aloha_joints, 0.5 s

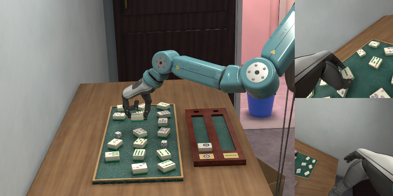R joints 124 -2 -59 66 68 -114 61, 469 25 1391, 0 0 -100, 100 0 0, 96, tips 15 -12 123, 21 106 124, 4 106 125. L joints 30 34 -20 84 29 -61 35, 577 337 870, 6 -19 -98, -96 -28 0, 21, tips 15 -20 124, 15 -70 126, 6 -44 67. Torso joints 358. Base. Camera 33 1584 1424, 35 -87 -35, -93 -36 -5
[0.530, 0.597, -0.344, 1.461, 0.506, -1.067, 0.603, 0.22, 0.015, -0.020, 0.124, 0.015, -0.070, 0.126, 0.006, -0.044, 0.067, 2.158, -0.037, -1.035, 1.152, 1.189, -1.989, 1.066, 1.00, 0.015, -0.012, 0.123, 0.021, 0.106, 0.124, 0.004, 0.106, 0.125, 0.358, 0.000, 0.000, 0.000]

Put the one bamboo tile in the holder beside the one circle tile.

[0.491, 0.870, -0.372, 1.362, 1.503, -1.189, -0.738, 0.07, 0.016, -0.034, 0.121, 0.017, -0.056, 0.123, 0.007, -0.045, 0.063, 2.158, -0.037, -1.035, 1.152, 1.188, -1.989, 1.066, 1.00, 0.015, -0.012, 0.123, 0.021, 0.106, 0.124, 0.004, 0.106, 0.125, 0.358, 0.000, 0.000, 0.000]
